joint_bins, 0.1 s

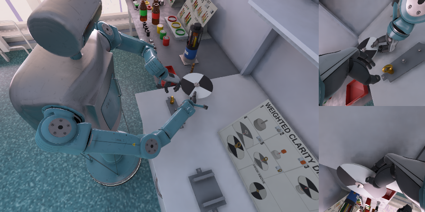R joints 62 -3 -74 56 77 -34 149, 556 200 51, 30 95 1, 0 1 -100, 0, tips 16 36 123, 21 49 124, 6 50 124. L joints 47 38 -56 135 21 -115 84, 414 184 90, 0 0 -100, -92 -38 0, 32, tips 15 -23 124, 21 -70 125, 4 -71 125. Torso joints 326. Base. Camera 346 -426 825, 1 56 -83, 100 7 5

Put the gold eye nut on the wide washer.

127 127 128 127 129 128 126 0 128 128 128 128 128 128 128 128 128 129 128 123 125 126 131 131 85 128 128 128 128 128 128 128 128 128 129 128 128 128
